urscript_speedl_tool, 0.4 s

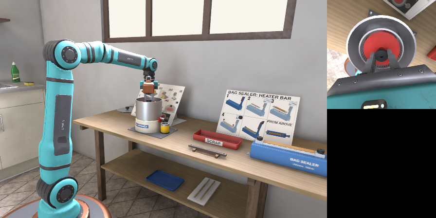R -87 273 1350, 0 100 0, 100 0 2, 33. Base. Camera 470, 1 24 97, 100 -2 0

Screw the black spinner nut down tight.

speedl(in_tool([-0.001, 0.001, 0.000, 0.00, 0.00, 0.82]), a=5)
rq_move(144)
set_base([0.000, 0.000, 0.000])
